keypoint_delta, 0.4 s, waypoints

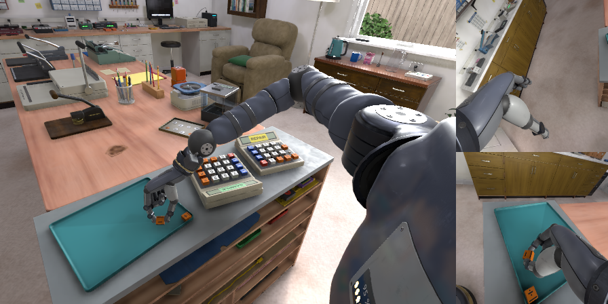R -147 496 432, 2 92 -40, -100 0 -4, 8, tips 15 30 124, 16 61 125, 6 45 63, -10 43 56, -22 42 51. L -258 240 -26, 0 100 0, 98 0 -19, 96, tips 15 12 123, 21 -106 124, 4 -106 125, -13 -107 122, -28 -104 102. Base. Camera 534, 3 55 84, 100 -6 0

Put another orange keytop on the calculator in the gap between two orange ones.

R500516504492495490508495491t501509497i501490497m500500500r500500500l501499500 L500500500 B500500500
